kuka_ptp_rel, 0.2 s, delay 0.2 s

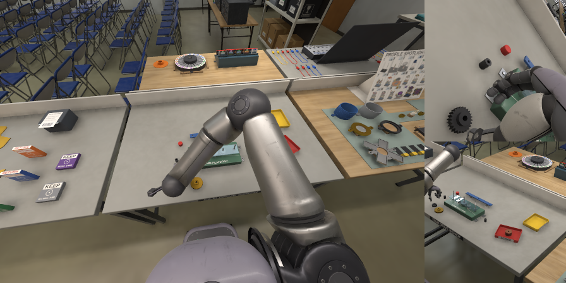R joints 110 -4 51 119 55 68 -44, 368 94 860, 0 0 -100, 100 -1 0, 44, tips 13 11 104, 20 67 105, 5 68 105, -8 34 56. Torso joints 789. Base. Head -8 55. Camera 122 -10 1451, 57 -8 -82, -14 -99 0

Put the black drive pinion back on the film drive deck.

GRIP(44.2)
